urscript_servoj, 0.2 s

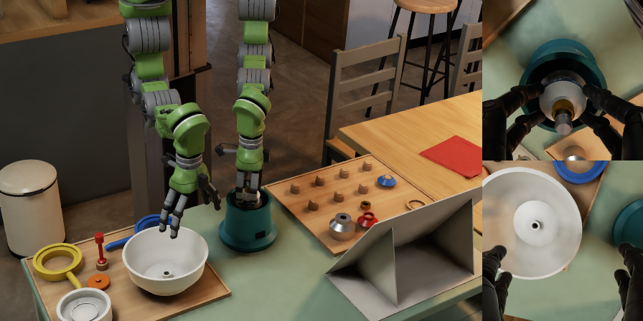R joints 23 -5 88 35 110 160 -11, 493 -369 183, 0 0 -100, -14 99 0, 126, tips 18 -74 147, 18 74 147, -18 74 147, -18 -74 147. L joints -43 17 58 37 121 146 114, 462 -155 141, 0 0 -100, -64 77 0, 43, tips 19 30 146, 18 -29 146, -18 -29 146, -18 29 146. Torso joints 657. Base. Camera 1540 -1131 1144, -64 56 -53, 65 76 2
servoj([0.3935, -0.0930, 1.5338, 0.6048, 1.9138, 2.7918, -0.1970]) # right
rq_move(0) # right
set_thumb([0.018, -0.074, 0.147]) # right
set_index([0.018, 0.074, 0.147]) # right
set_middle([-0.018, 0.074, 0.147]) # right
set_ring([-0.018, -0.074, 0.147]) # right
servoj([-0.7472, 0.2961, 1.0151, 0.6419, 2.1147, 2.5527, 1.9898]) # left
rq_move(167) # left
set_thumb([0.019, 0.030, 0.146]) # left
set_index([0.018, -0.029, 0.146]) # left
set_middle([-0.018, -0.029, 0.146]) # left
set_ring([-0.018, 0.029, 0.146]) # left
set_torso([0.657])
set_base([0.000, 0.000, 0.0000])

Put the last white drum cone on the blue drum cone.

servoj([-0.7467, 0.2949, 1.0138, 0.6456, 2.1172, 2.5499, 1.9909]) # left
rq_move(197) # left
set_thumb([0.019, 0.027, 0.145]) # left
set_index([0.018, -0.024, 0.145]) # left
set_middle([-0.018, -0.024, 0.145]) # left
set_ring([-0.018, 0.024, 0.145]) # left
set_base([0.000, 0.000, 0.0002])
